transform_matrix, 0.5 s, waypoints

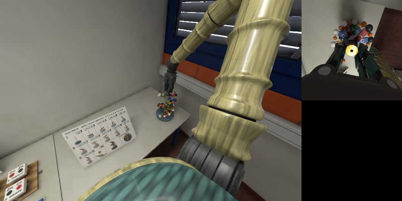R 520 -624 324, 1 0 -100, -99 16 -1, 31. Base. Head -42 43. Camera 112 -56 839, 54 -49 -68, -67 -74 0
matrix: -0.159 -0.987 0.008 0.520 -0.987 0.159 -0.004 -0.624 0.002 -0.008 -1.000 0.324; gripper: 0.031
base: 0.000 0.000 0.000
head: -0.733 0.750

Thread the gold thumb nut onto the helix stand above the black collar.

matrix: -0.159 -0.987 0.008 0.520 -0.987 0.158 -0.004 -0.624 0.003 -0.008 -1.000 0.311; gripper: 0.000
